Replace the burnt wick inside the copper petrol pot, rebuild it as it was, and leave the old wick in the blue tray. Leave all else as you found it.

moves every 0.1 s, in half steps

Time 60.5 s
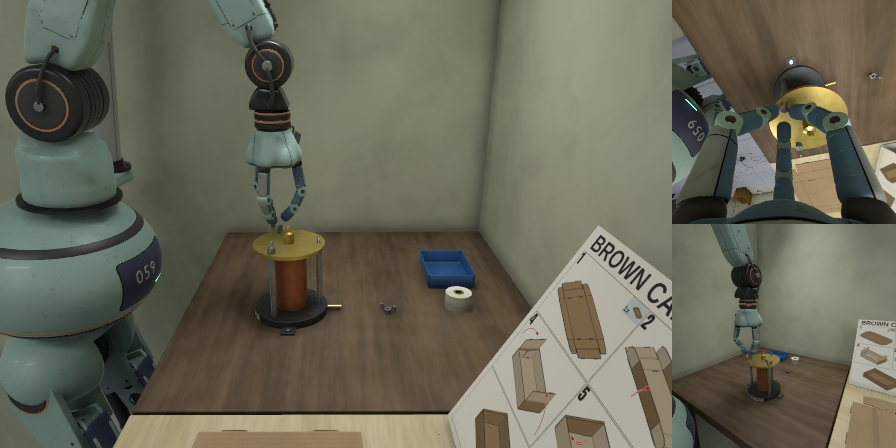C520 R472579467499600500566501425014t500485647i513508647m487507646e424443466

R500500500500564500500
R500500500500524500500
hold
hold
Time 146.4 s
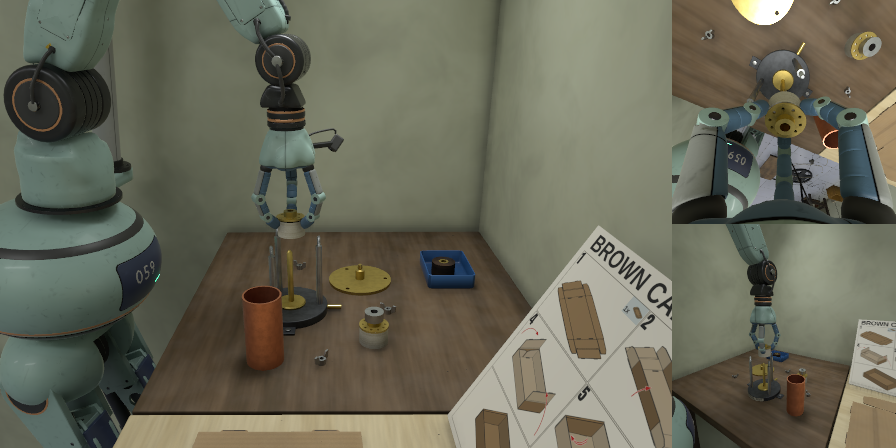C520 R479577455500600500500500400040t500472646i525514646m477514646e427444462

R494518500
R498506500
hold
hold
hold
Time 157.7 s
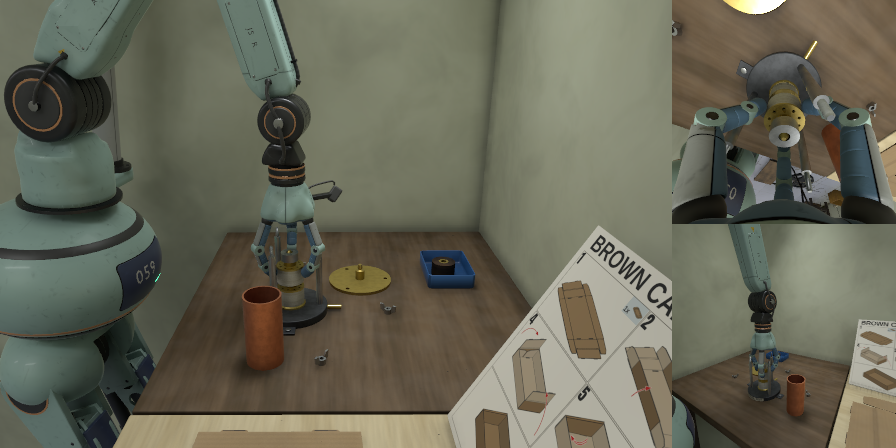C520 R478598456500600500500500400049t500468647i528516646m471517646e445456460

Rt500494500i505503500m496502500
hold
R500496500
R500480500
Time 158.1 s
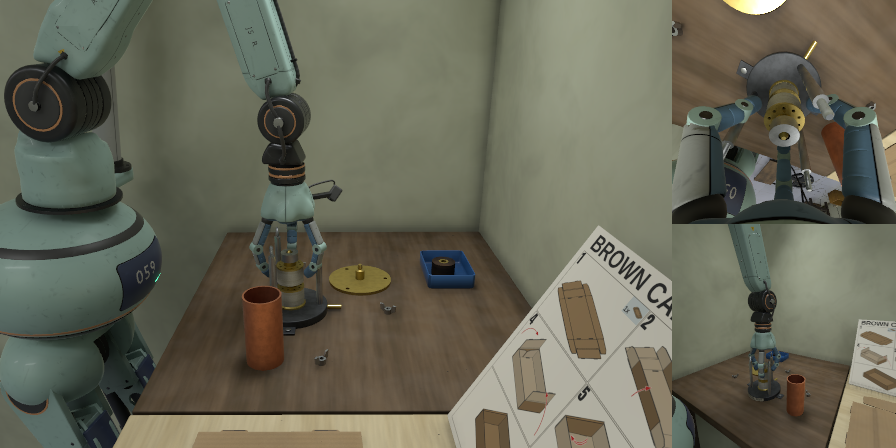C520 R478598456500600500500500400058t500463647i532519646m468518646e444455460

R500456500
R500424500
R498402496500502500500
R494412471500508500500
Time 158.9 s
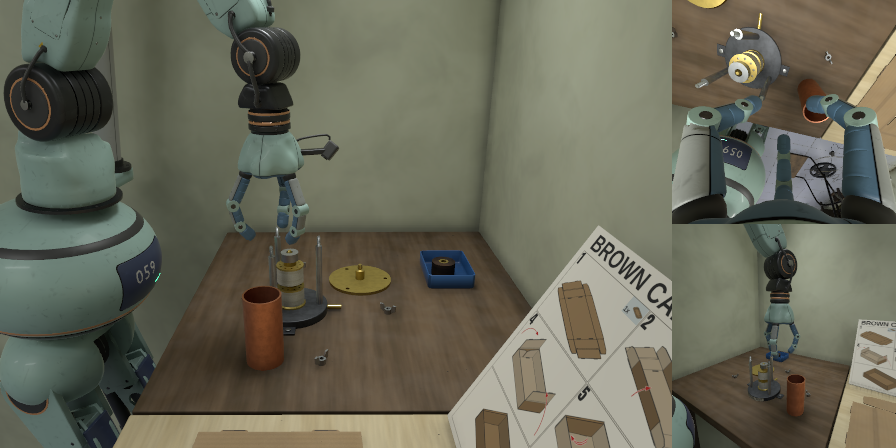C520 R475574436500600501477501403058t500463647i532519646m468518646e424444455

R479532386498548500500
R486550425498538500500
R493558463498524500500
R497538488
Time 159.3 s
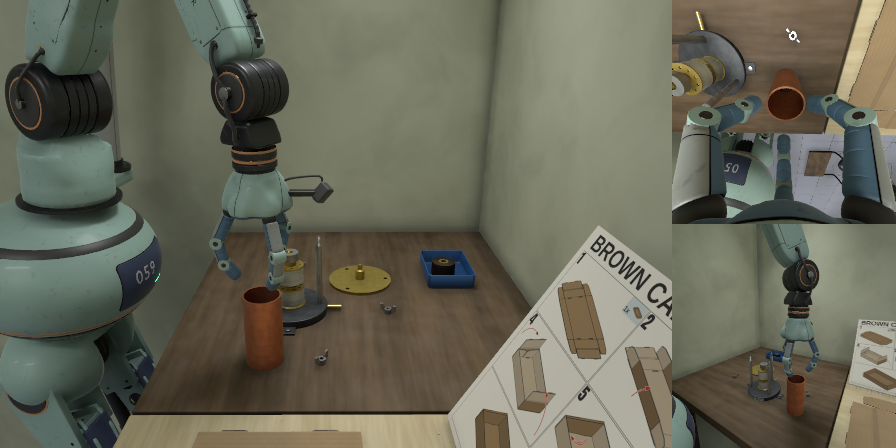C520 R471583419500600501451501413058t500463647i532519646m468518646e430449445

R498514496
R500502500
hold
hold
hold
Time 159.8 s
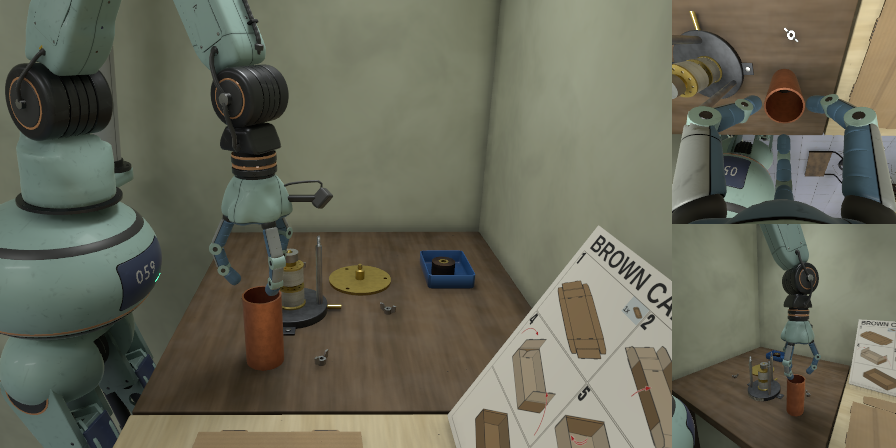C520 R471585419500600500450500413058t500463647i532519646m468518646e431450445

hold
R500526500t500494500i505503500m495503500
R500552498500502500500
R500552498
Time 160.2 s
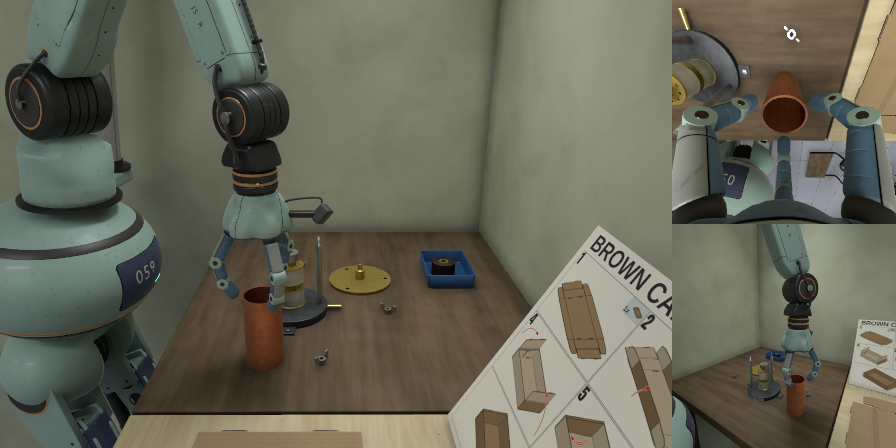C520 R471591419500600500450500414065t500459647i535520646m465520646e435453442

R500538500500500500500
R500518502
R500506500
hold
hold
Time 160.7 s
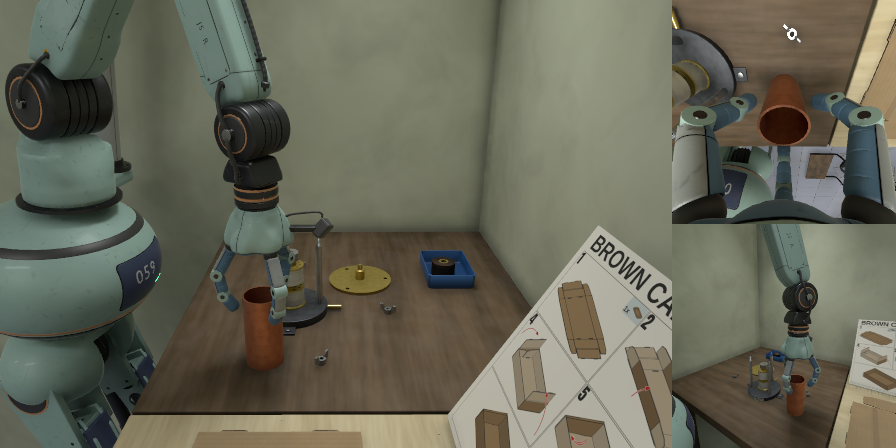C520 R471596418500600500450500414069t500457646i537521646m463521646e438456440

Rt500505500i496497500m504498500
hold
Rt500505500
Rt500505500i496498500m504498500
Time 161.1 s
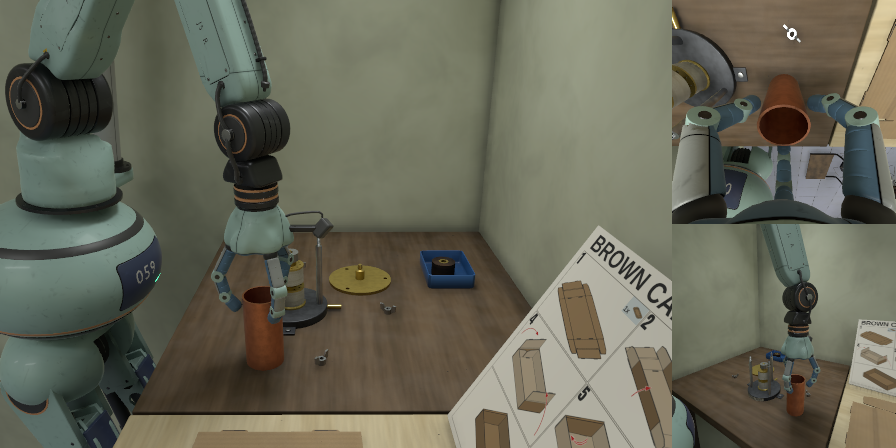C520 R471596418500600500450500414060t500462647i533519646m467519646e438455440

Rt500505500i496498500m504498500
Rt500505500i496498500
Rt500502500i496498500m499500500
Rt500499500i496498500
Rt500506498i493496498m507496498
Rt500513496i486492495m516491495
R500498500t500519494i480488491m522488492
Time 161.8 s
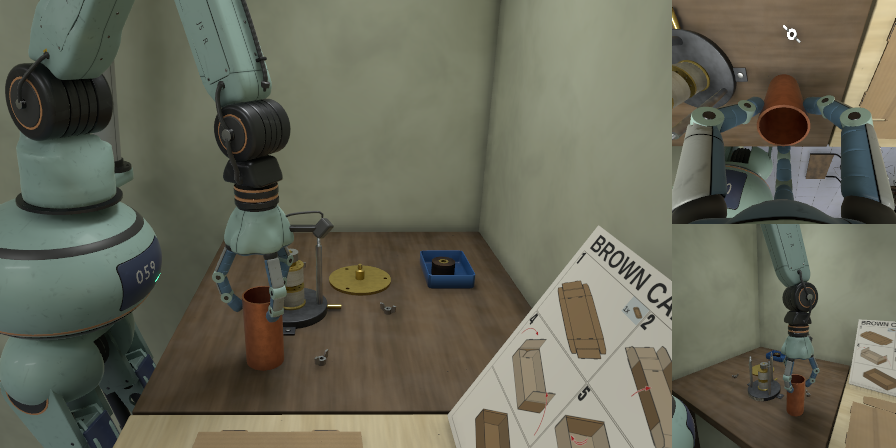C520 R471596418500600500450500414052t500467646i528516646m469518646e438456440

R500490500
R500476500m520488493
R500450502m519487493
R500422502
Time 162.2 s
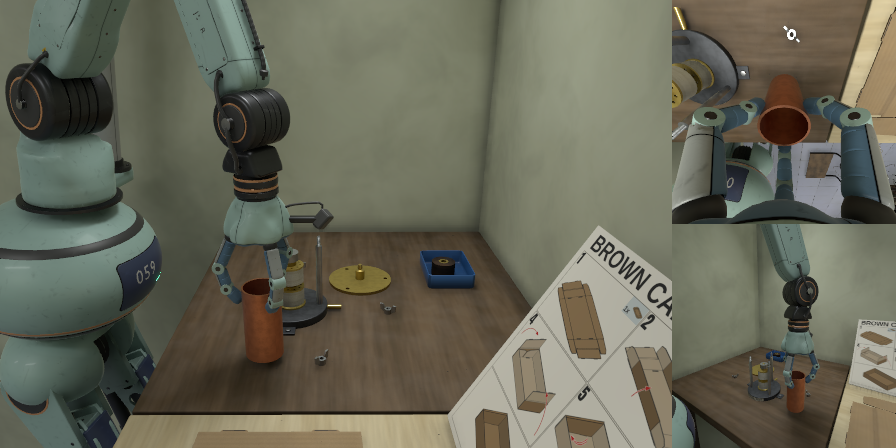C520 R471590418500600500449500414050t500468646i528516646m470518646e435452442

R500396506
R503382514
R506380527
R507392539
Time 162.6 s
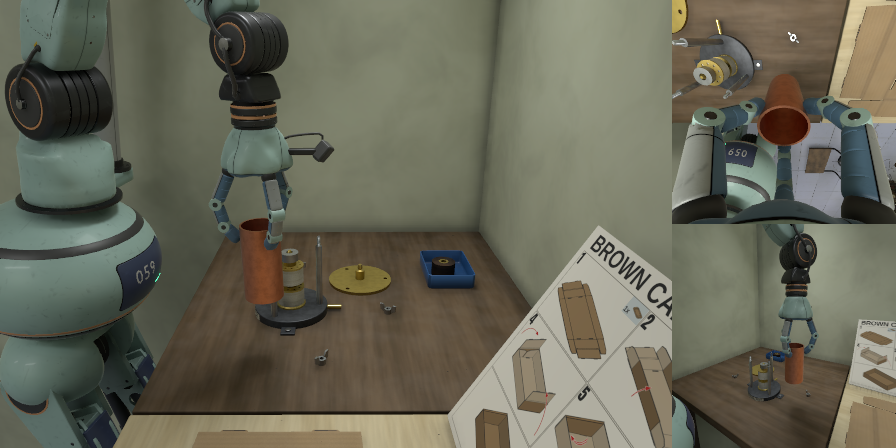C520 R472566422500600500450500414050t500468646i528516646m470518646e419442453

R510418553
R512450569
R517478590
R518494602
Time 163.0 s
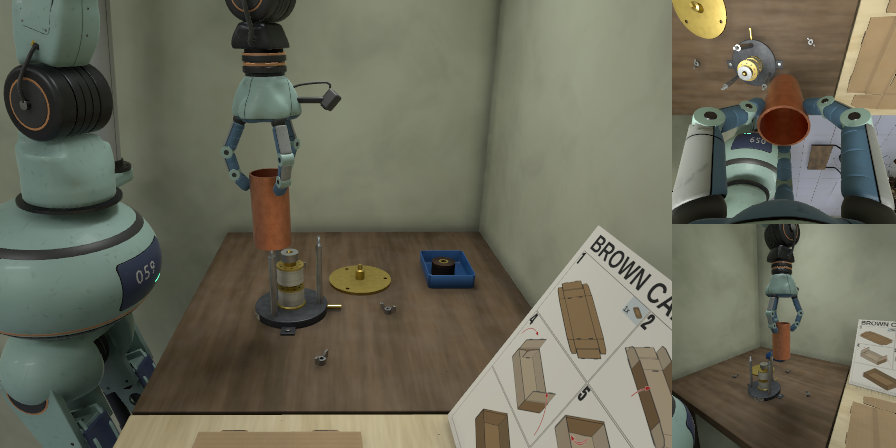C520 R475554437500600499450500414050t500468646i528516646m470518646e410439461

R516510600t500516494m519486492
R515522585
R510532553
R504536524
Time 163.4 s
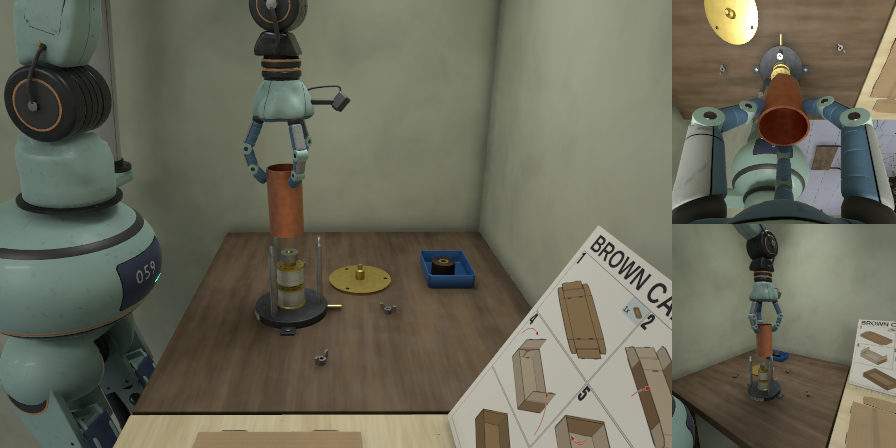C520 R478559454500600499450499414050t500467646i527516646m469517646e413439464

R501524508i482488492m520487492
hold
hold
hold
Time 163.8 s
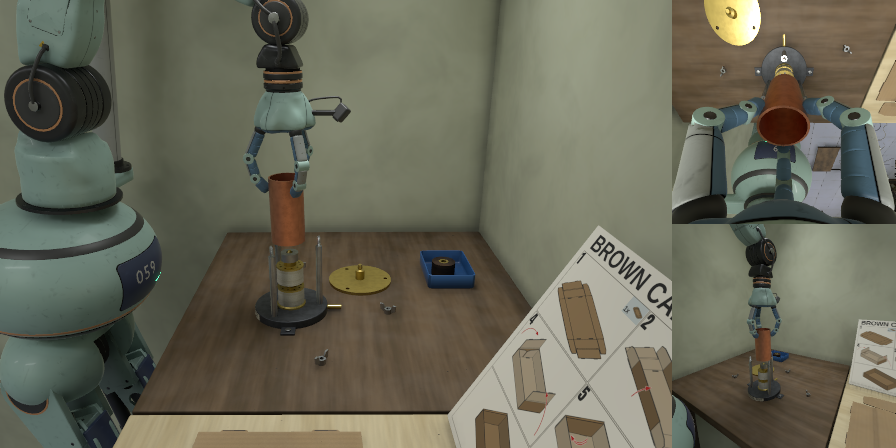C520 R478562456500600500450500414050t500467646i527516646m470517646e415440463

hold
R500524500
R500550500
R502562500
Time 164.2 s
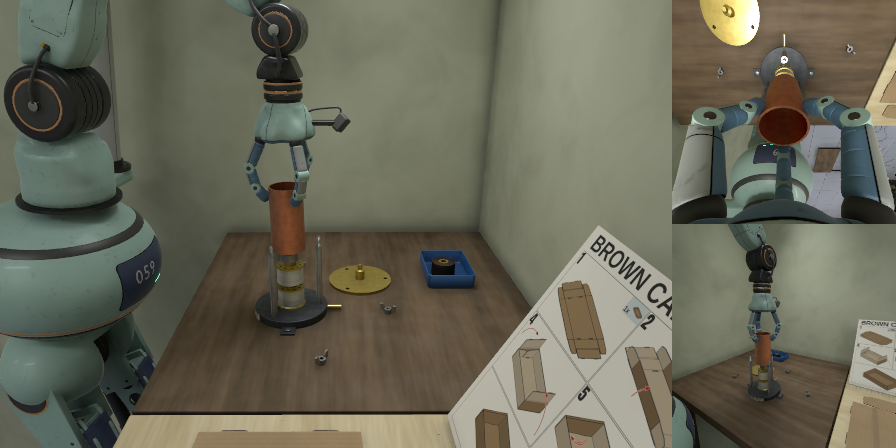C520 R478568456500600500450500414050t500467646i527516646m470517646e419441463

R500566500i483487492
R500566500
R498564500
R498560502
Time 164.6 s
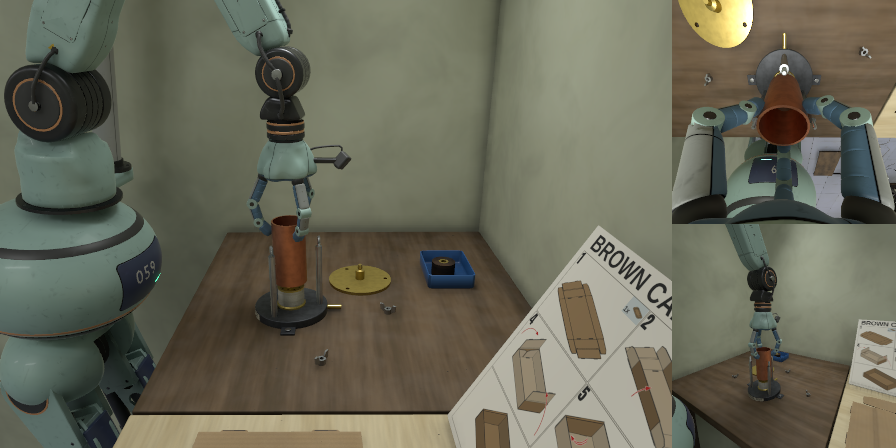C520 R479581456500600500450500414050t500467646i528516646m470517646e432447462

R500552500
R500540500
R500524500
R498510500
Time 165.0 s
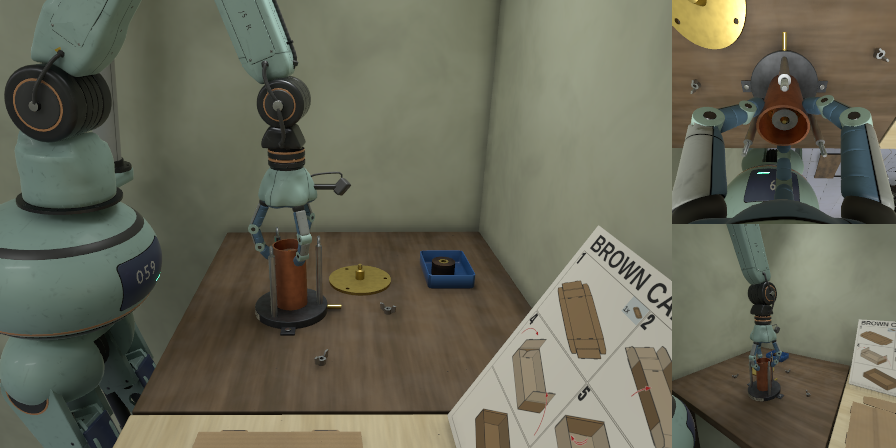C520 R479592456500600500450500414050t500467646i528515646m470517646e440452461

hold
hold
hold
R500502502t500513496i486491495m514489495
Rt500504499i495497499m505496499
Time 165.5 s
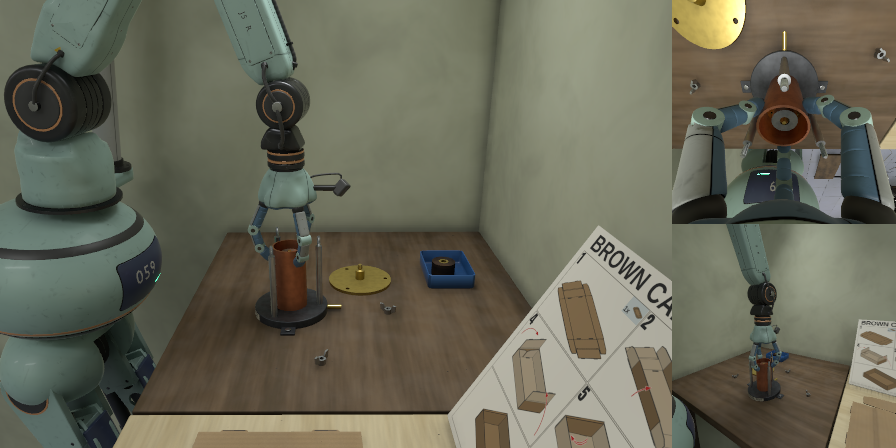C520 R478592456500600500450500414051t500467646i528515646m470517646e440452461

Rt500499500i501500500m499501500
R500502500t500497500i502501500m497502500
Rt500495500i504502500m495502500
Rt500494500i505504500m495502500
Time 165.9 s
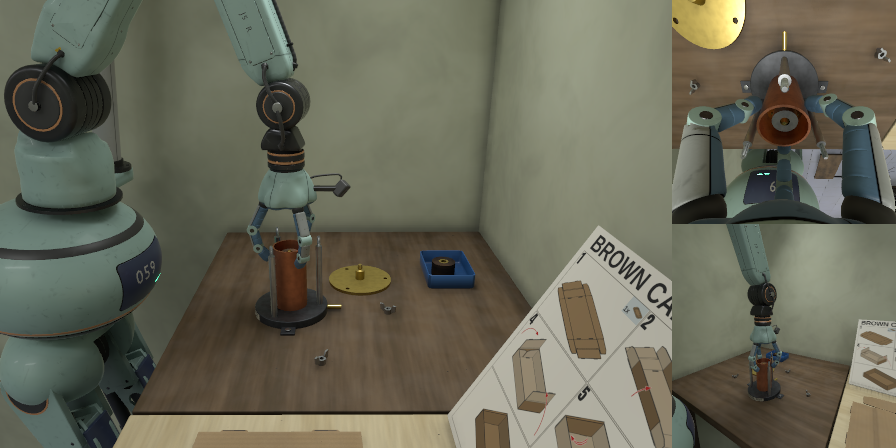C520 R478593456500600500450500414059t500462646i532517646m467519646e440452461

Rt500496500m498501500
hold
R500496500i501501500
R500476500
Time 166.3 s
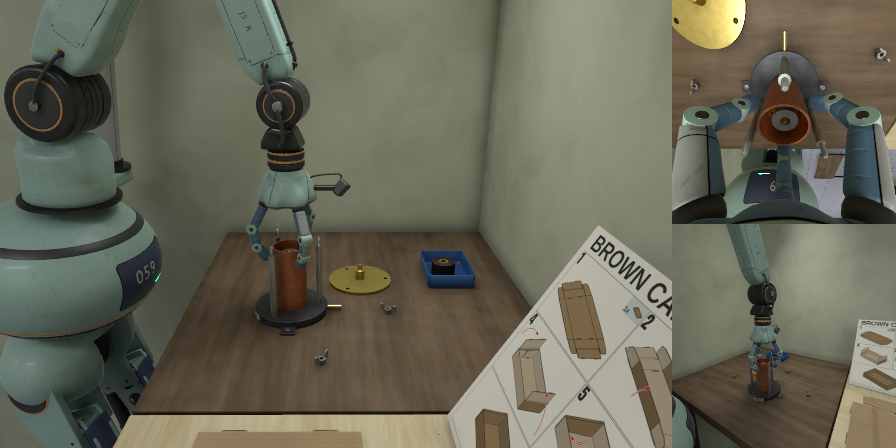C520 R478592456500600500450500414065t500460646i535520646m465520646e440452461

R500454500
R500440500
R500438500
R500458500
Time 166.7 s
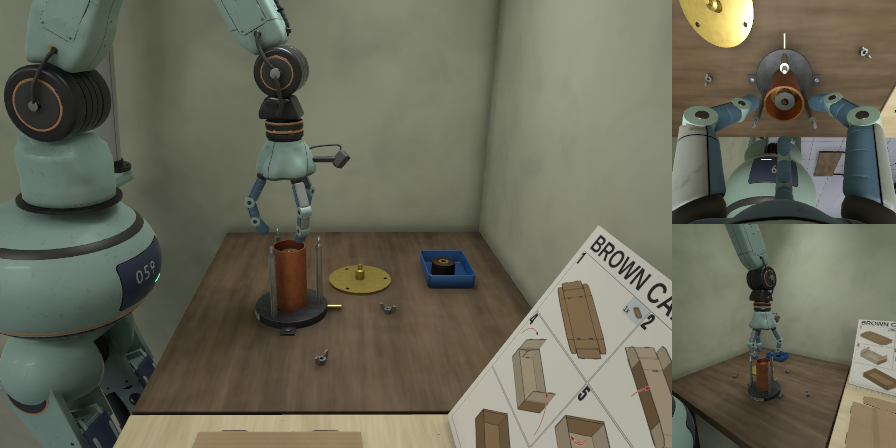C520 R478579456500600500450500414065t500460646i535520646m465520646e430446462

hold
hold
hold
R517486515500494500500t500506500i495497500m505497500
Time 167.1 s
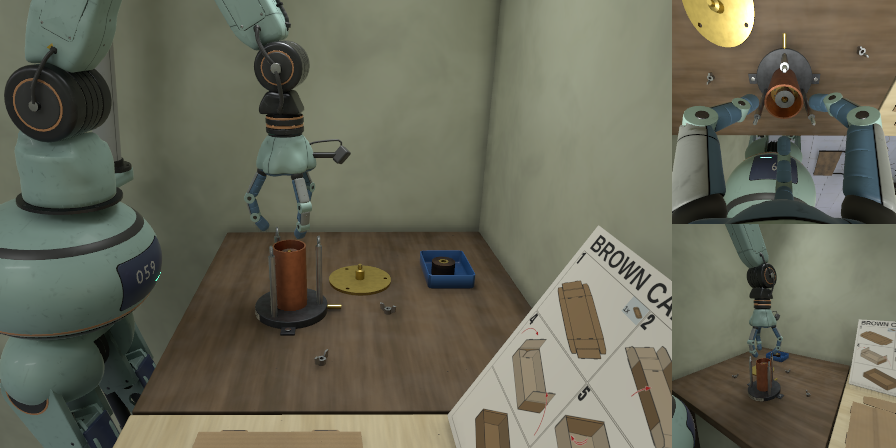C520 R479578456500600500450500413064t500460646i535520646m465520646e428445462

R535476533500484500500t500512500i490494500m510494500
R558482555500470500500t500512500i490494500m510494500
R578494573500458500500t500512500i490494500m510494500
R586504581500442500500t500504499i495498499m504498499
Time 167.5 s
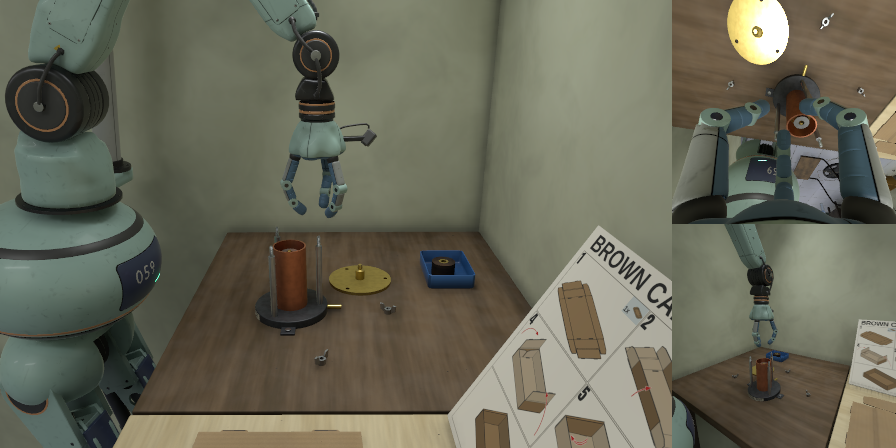C520 R493575469500600500474499403037t500474646i524513646m477513646e433447466

R584516579502430500500t500517493i479488490m521488490
R571548566502426500500t500503500i496498500m503498500
R556580553502428498500t500500502m500500502
R539602535502436498500t500507498i491495497m509495497
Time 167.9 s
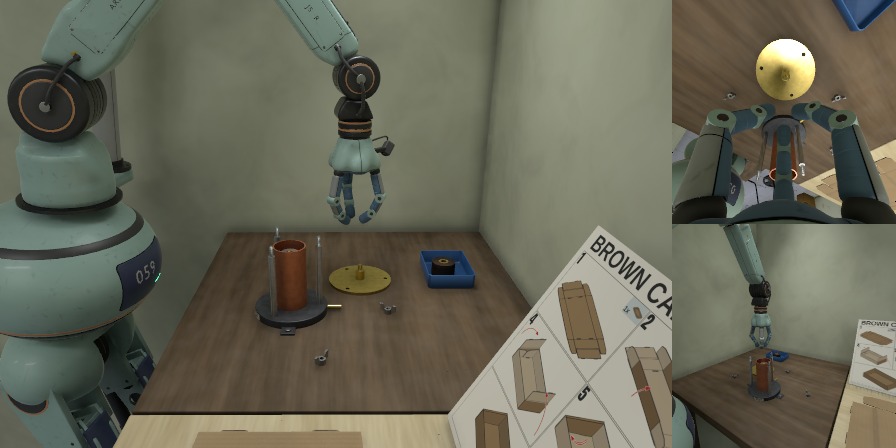C520 R508588482499600500528500404024t500479646i517510645m483510645e448459473

R520606520500450498500t500498501i502501501m498501501
R507592509500466498500i504502502m496502502
R502566502502480498500
R500534498
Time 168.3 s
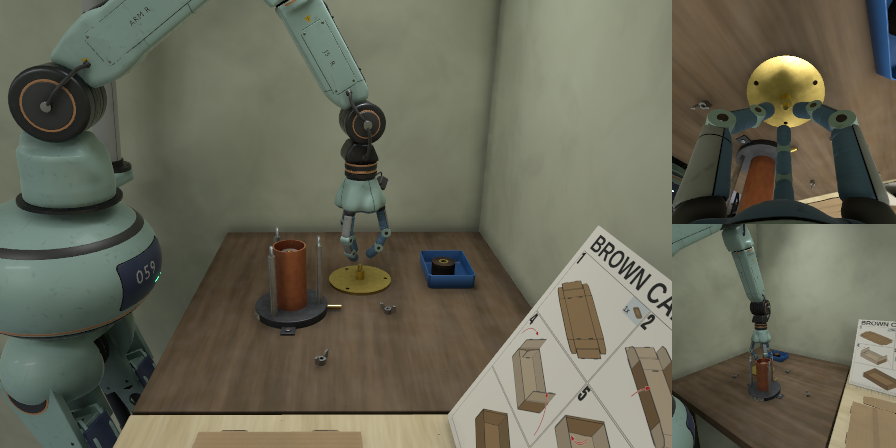C520 R510604484499600500549500413025t500479646i518510646m482510646e460471476

R498510498
hold
R500500500
hold
hold
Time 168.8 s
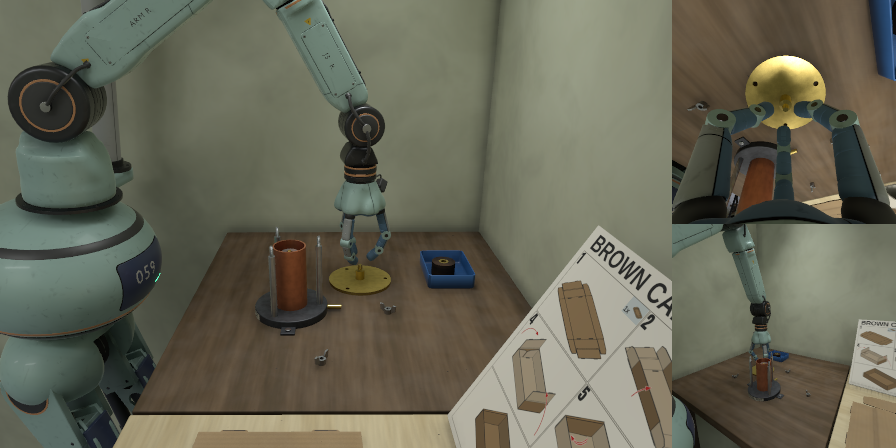C520 R510606484500600500549500413028t500478646i519511647m481511646e460471476

hold
R502522500
R504544498
R504546498
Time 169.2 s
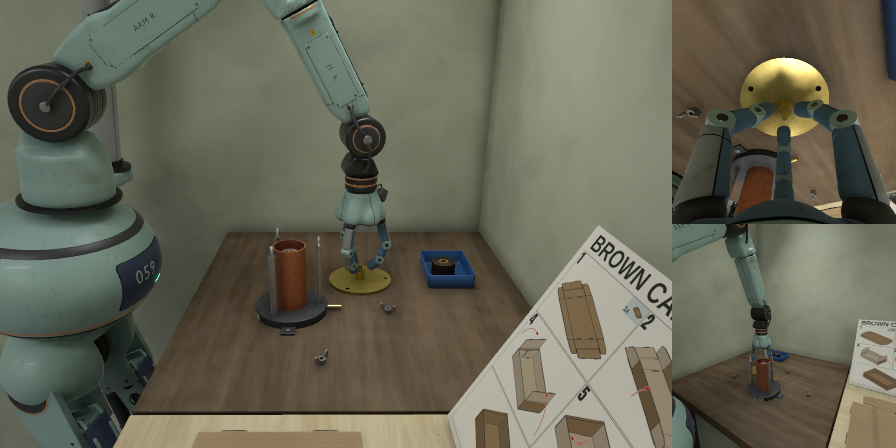C520 R510612484499600500549501413028t500478646i519511647m481511646e463475476

R502532500
R500516500
hold
hold
R500500500t500504500i496498500m504498500
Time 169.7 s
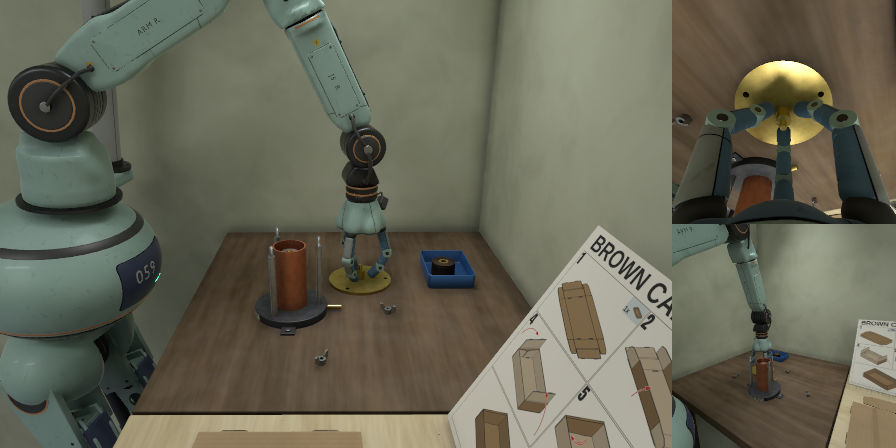C520 R510615484500600500549500413028t500478646i519511647m481511646e465478477

hold
Rt500504500i496498500m504498500
Rt500504500i495498500m504498500
Rt500504500i496498500m504498500
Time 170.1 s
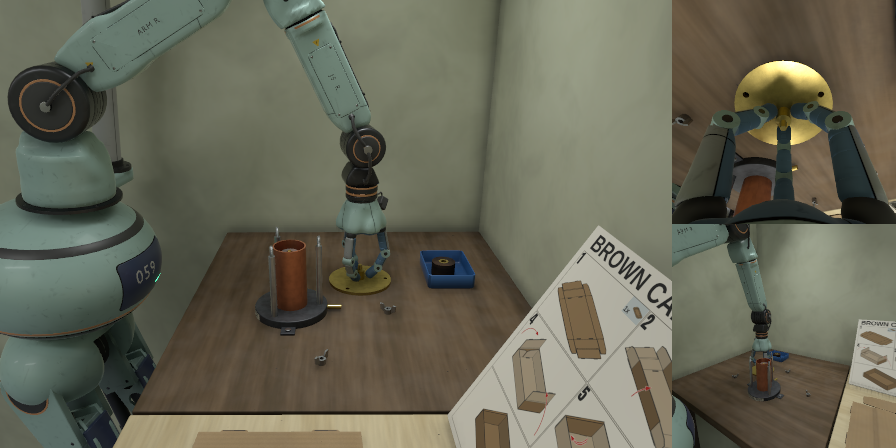C520 R510615484500600500549500413018t500483646i515509647m485509647e465478477

Rt500504500i495497500m504498500
Rt500501500i499499500m501499500
Rt500506497i492495495m508495495
Rt500512494i485491490m516491490
Rt500516491i480488486m521488486
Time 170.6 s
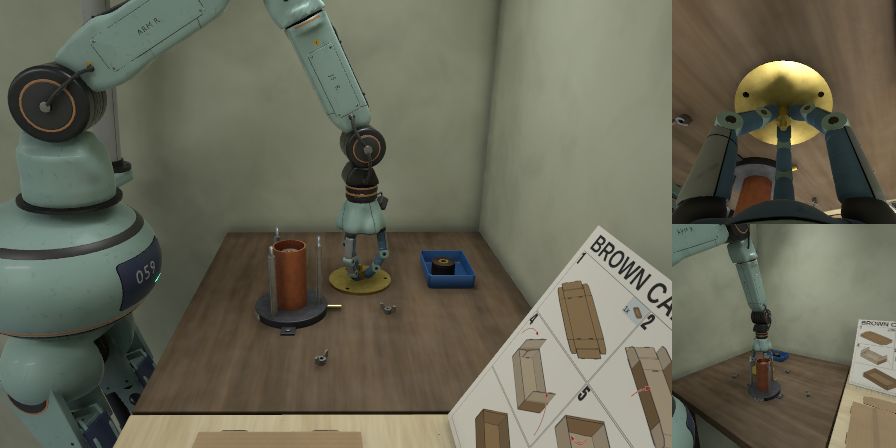C520 R510615484500600500549500413013t500485646i512507646m487507646e465478477

R500498500i481489487m520489487
R500490500m519489488
R500474500
R500442500
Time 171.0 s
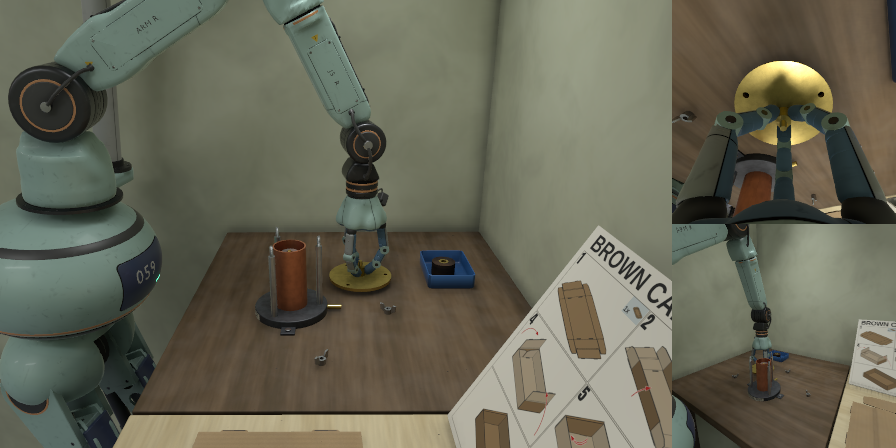C520 R510613484500600500549500413012t500486646i512507646m488507646e464476476

R498414500
R496388496
R491378493
R485376487
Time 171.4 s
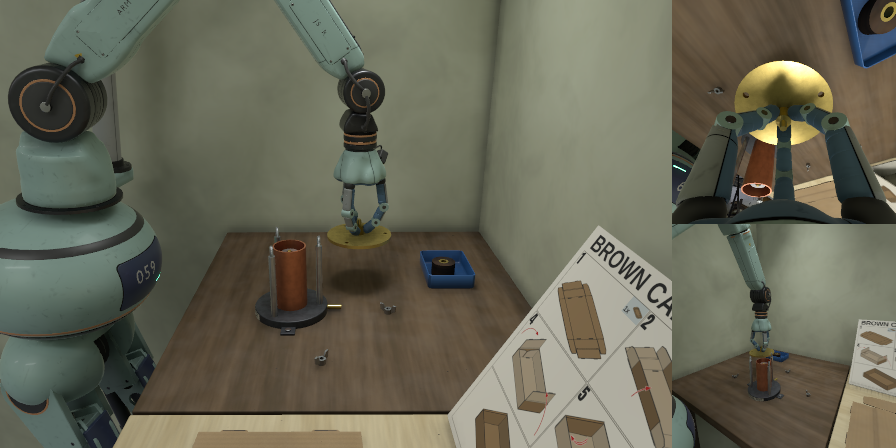C520 R509587483500600500549500413012t500486646i511507646m488507646e452462474

R478386478
R467418467
R453448456
R435474441
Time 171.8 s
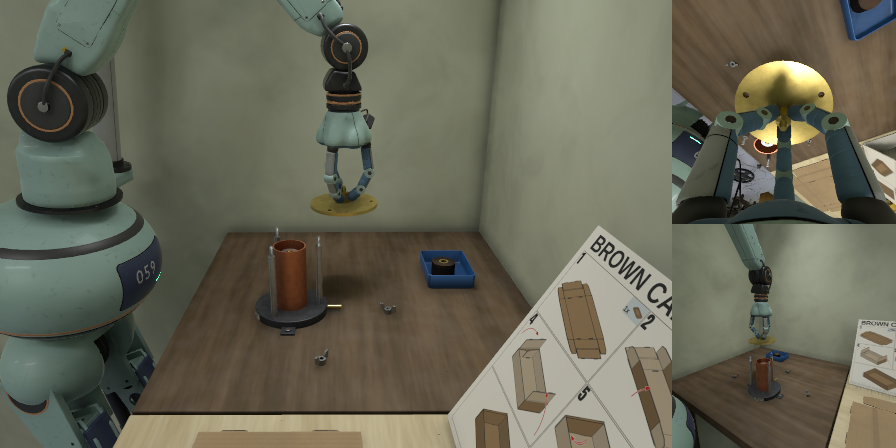C520 R502573476500600501549500413012t500486646i511507646m488507646e438451470

R422490425
R416500421
R420504425498498502500
R436512443
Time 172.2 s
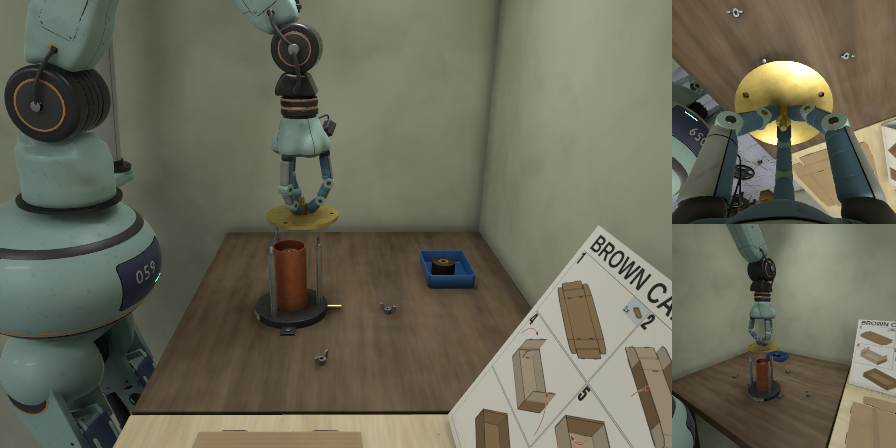C520 R482573459500600500550500413012t500486646i511507646m488507646e427444464

R459520465
R481514482
hold
R500496500500500500500
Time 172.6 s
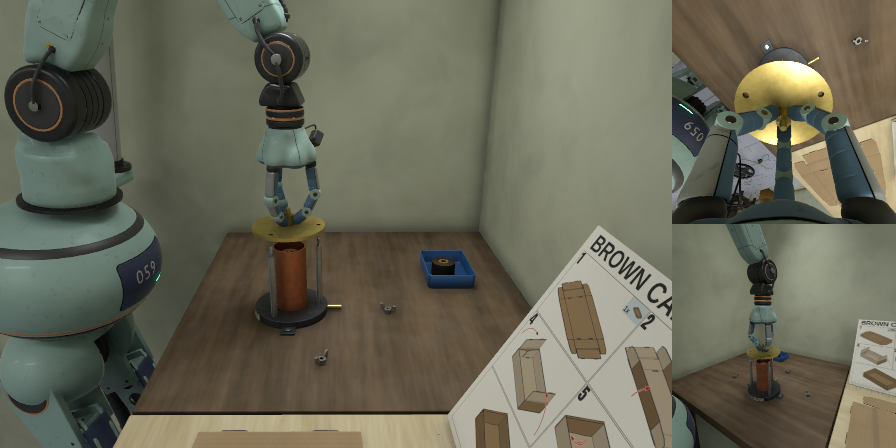C520 R479576455500600500550500413012t500486646i511507646m488507646e426444462

hold
hold
R500512500500502500500
R500526500500504500500
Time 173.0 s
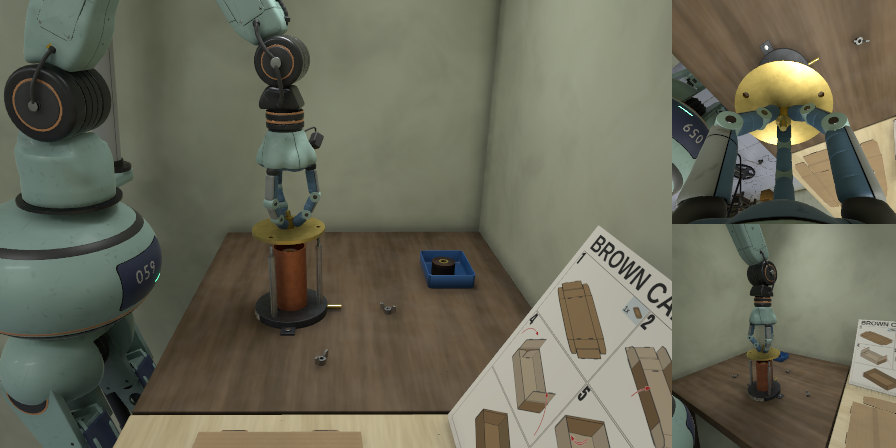C520 R479577455500600500549500413012t500486646i511507646m488507646e427444462

R500526500
R500520500
R498518502
R498516502
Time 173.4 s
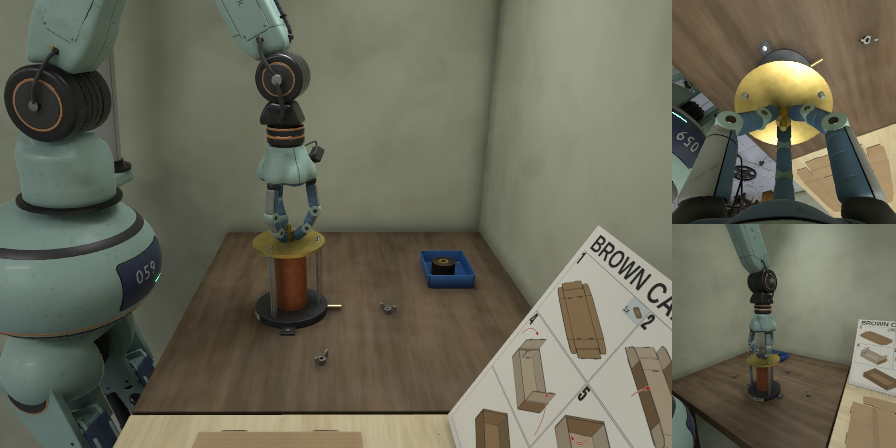C520 R478583455500600500548500412012t500486646i511507646m488507646e432447461

R500508500i482489488m518488488
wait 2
R500502500t500508497i491494495m510494495
Rt500499500i499500500m501500500
Rt500498500i502501500m498501500
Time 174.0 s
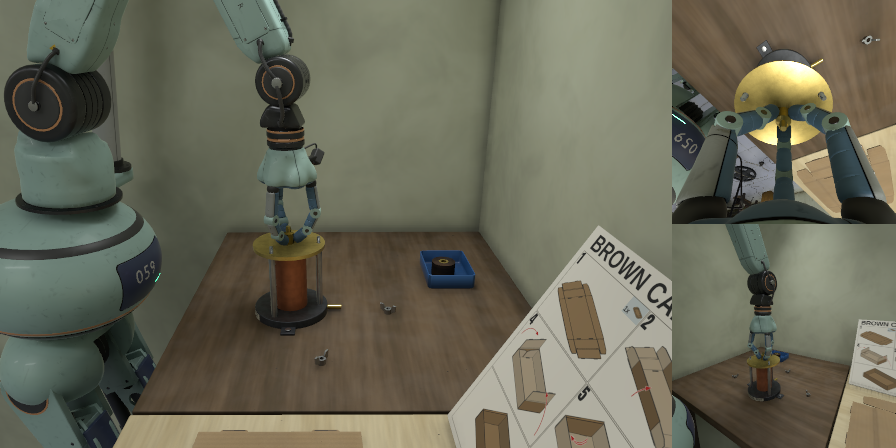C520 R478584455500600500548500412014t500484646i512508646m487508647e433447461

Rt500497500i503502500m497502500
hold
hold
Ri502501500
Rt500499500m499500500
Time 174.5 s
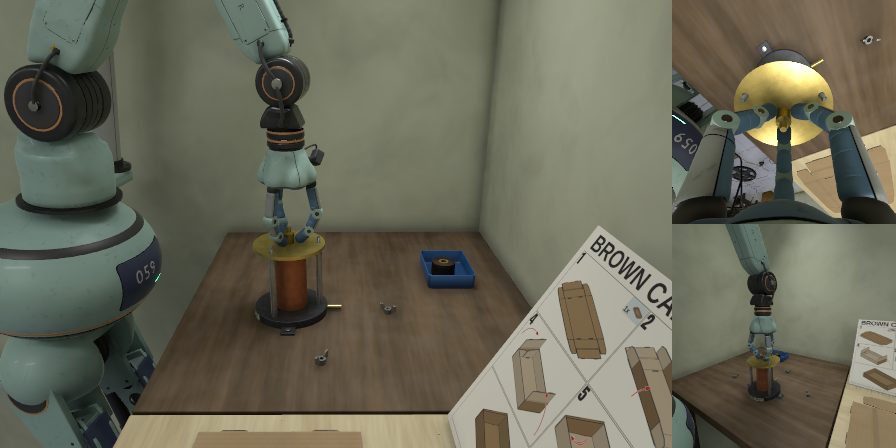C520 R478584456500600500548500412020t500482646i515509646m484509647e433448461

R500488500
R500468500
R510454499500488500500t500499500
R528448498500466500500i501500500
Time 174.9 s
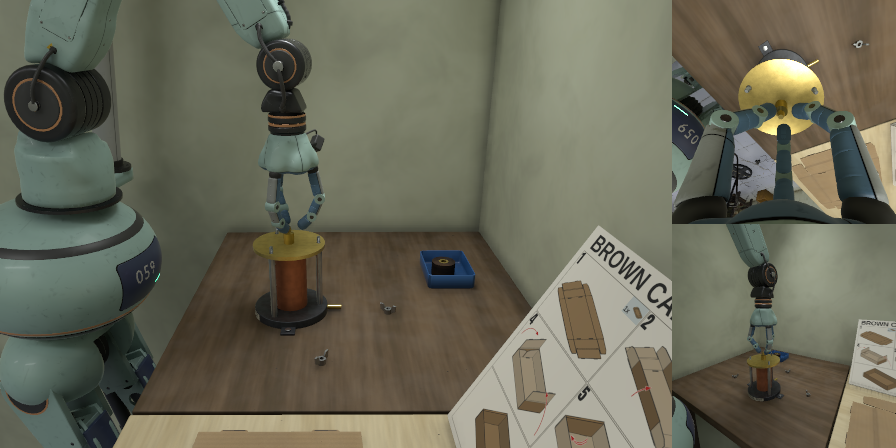C520 R479578455500600500552500414022t500481646i516510646m484509647e428445462

R548460498500440500500
R564478497500414500500
R575492496500400500500
R577498494500396500500
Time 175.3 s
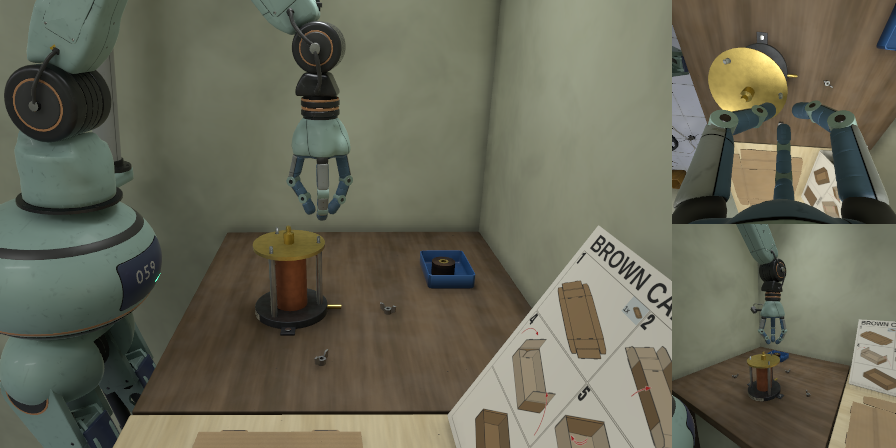C520 R495572454500600500594500467023t500480646i517510646m484509647e432447462

R577504496500394500500
R575510496500396500500
R571520496500396498500
R562536497500396498500
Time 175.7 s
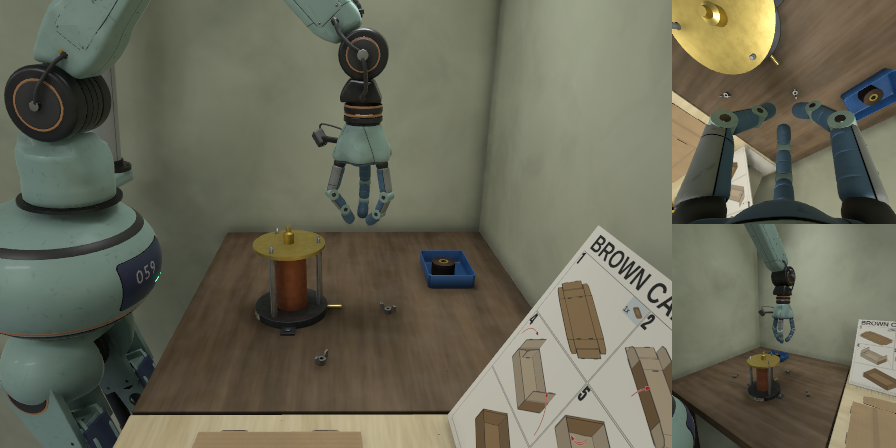C520 R509574453499600500594501535023t500480646i517510646m484509647e444455461

R552552498500394498500
R542562497500396498500m500501500
R530566498500396500500
R522570500500396500500
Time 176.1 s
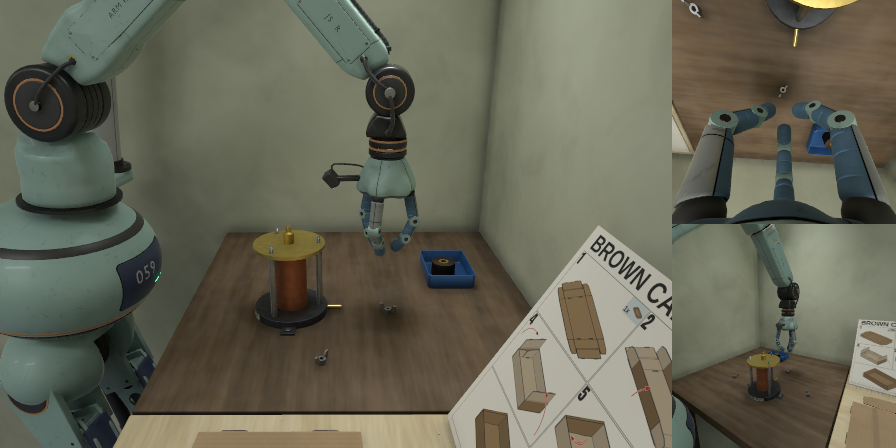C520 R519589453499600500531500595023t500480646i517510646m484510647e455465460

R516574499500394498500
R510576499502394498500
R504570498500408498500
R502562500500430498500
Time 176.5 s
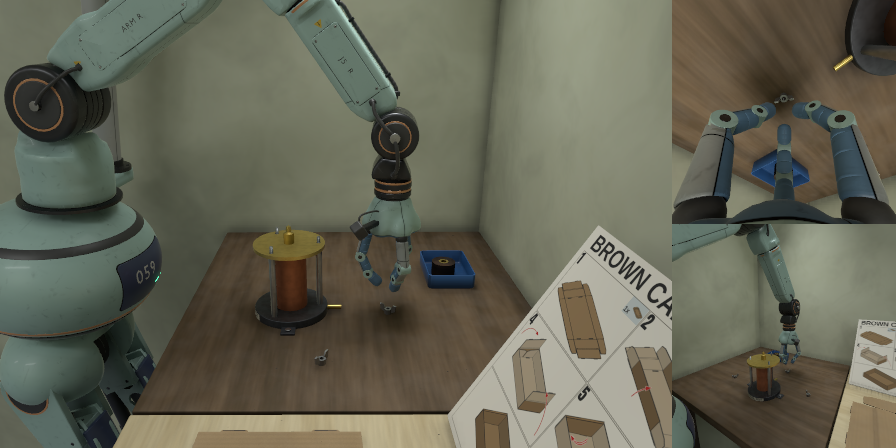C520 R521604452499600500466500594023t500480646i517510646m484510647e464476459

R500542500500456500500
R500516500500482500500
R500502500
hold
